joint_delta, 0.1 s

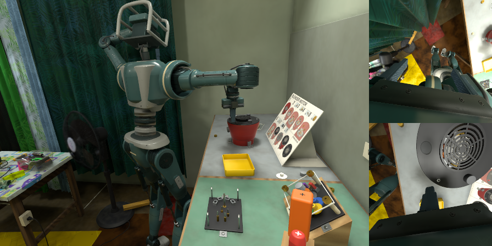R joints 105 79 -115 129 -95 80 0, 332 -318 173, 0 0 -100, 77 -64 0, 0. L joints 6 131 41 114 -31 104 -133, 247 252 523, 0 0 -100, 0 -100 0, 110. Torso joints 470. Base. Camera -626 -987 541, 63 71 -30, 73 -68 -8

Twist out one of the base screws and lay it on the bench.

R497503498505497500499500 L500500500499500500500500 B500500500
